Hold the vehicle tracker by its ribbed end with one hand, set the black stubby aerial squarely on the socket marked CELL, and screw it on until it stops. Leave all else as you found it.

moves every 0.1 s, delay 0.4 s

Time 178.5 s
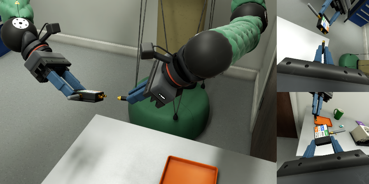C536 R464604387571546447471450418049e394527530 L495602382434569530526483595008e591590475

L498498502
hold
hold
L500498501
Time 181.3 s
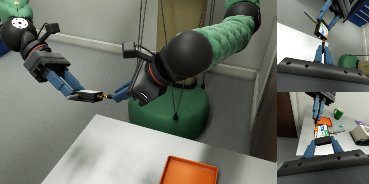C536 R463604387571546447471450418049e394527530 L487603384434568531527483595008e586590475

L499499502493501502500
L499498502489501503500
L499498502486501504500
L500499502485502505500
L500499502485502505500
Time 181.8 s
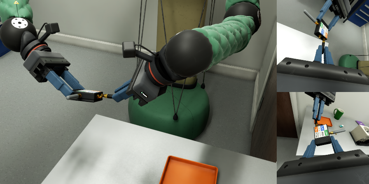C536 R463604387571546447471450418049e394527530 L487603384434569529527486595008e587591476

L499499502485502505500
L499499502484502505500
L499499502484502505500
L500499502484502505500
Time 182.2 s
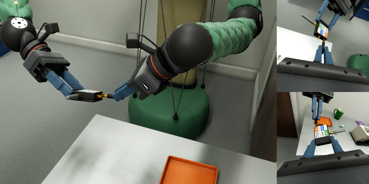C536 R463604387571546447471450418049e394527530 L487602384431570518529503596008e591595479

L499499502485502504500
L499499502485502504500
L499499502484502505500
L499499502484502505500
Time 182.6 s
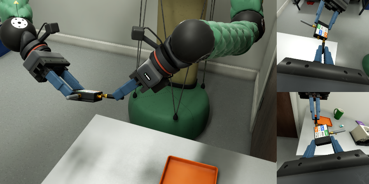C536 R463604387571546447471450418049e394527530 L487603384426567503530529591008e596602485

L499499502484502504500
L500499501484502504500
L500499502485502505500
L500499501485502504500
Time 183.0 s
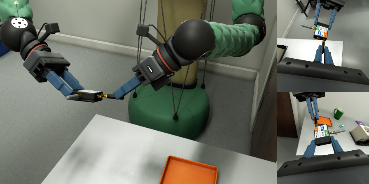C536 R463604387571546447471450418049e394527530 L487603385421561490529550582008e600607491

L499499501487502503500
L499498501491502503500
L499499502495501502500
hold
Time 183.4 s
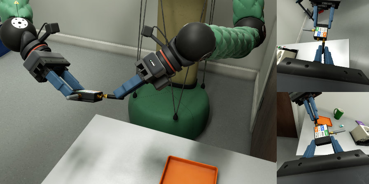C536 R463604387571546447471450418049e394527530 L487603385418554481527566570008e602611495

hold
hold
L499498501500500500511
hold
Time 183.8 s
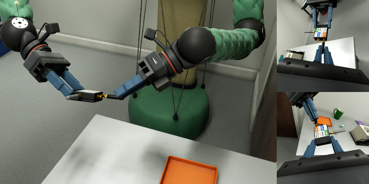C536 R463604387571546447471450418049e394527530 L487603385416548475525576560008e604613498

hold
hold
L500498501500502501500
L500498501501505503500e496494492
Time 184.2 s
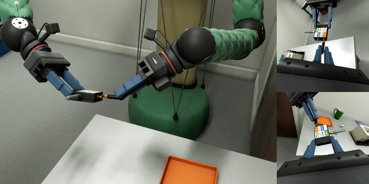C536 R464604387571546447471450418049e395527530 L487603385416548475525576560019e603614498

L499499501503509507500
L498500501505514511500
L497500501506517514500
L497499501506520515500
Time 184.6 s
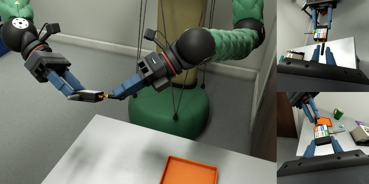C536 R464604387571546447471450418049e395527530 L487603385414546478526576559019e603613497

L497498502506520516500
L499498501506519515500
L499498502506516513500
L500497501504512509500
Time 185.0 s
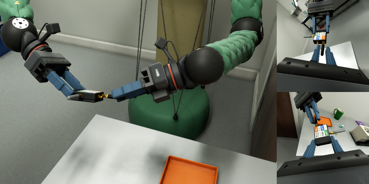C536 R464604387571546447471450418049e395527530 L485604385405530502526576559019e598610493

L500498502502507505500
hold
hold
hold
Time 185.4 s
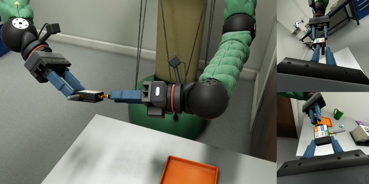C536 R464604387571546447471450418049e394527530 L485604385404512525525576560019e590605489

hold
L500499500500500500481
hold
L501498501
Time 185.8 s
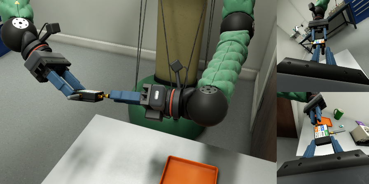C536 R464604387571546447471450418049e394527530 L485603385405510529525576559019e588603487

hold
hold
hold
L501498501488501504500
L501498501468503510500
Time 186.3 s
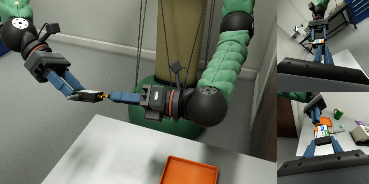C536 R464604387571546447471450418049e394527530 L485604385405509529525576559009e587602486

L500498501453505514500
L500498501448505515500
L501498501447505516500
L501498501446506516500
